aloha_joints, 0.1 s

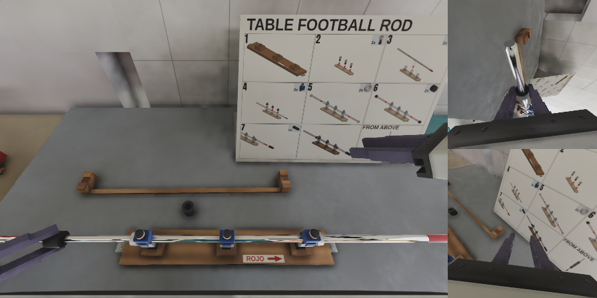R joints -18 56 29 127 -100 72 -16, 433 -331 988, 58 40 -71, 57 -82 0, 42. L joints -45 23 51 106 -64 84 22, 254 376 887, 61 -71 -35, 50 0 87, 32. Torso joints 389. Base. Head 0 52. Camera 145 0 1351, 62 0 -79, 0 -100 0
[-0.788, 0.395, 0.883, 1.857, -1.123, 1.461, 0.378, 0.25, -0.309, 0.982, 0.514, 2.223, -1.752, 1.250, -0.275, 0.33, 0.389, 0.000, 0.000, 0.000, 0.000, 0.907]

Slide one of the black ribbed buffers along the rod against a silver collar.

[-0.824, 0.308, 0.822, 2.006, -1.179, 1.387, 0.410, 0.18, -0.309, 0.982, 0.515, 2.223, -1.750, 1.251, -0.276, 0.33, 0.389, 0.000, 0.000, 0.000, -0.002, 0.906]
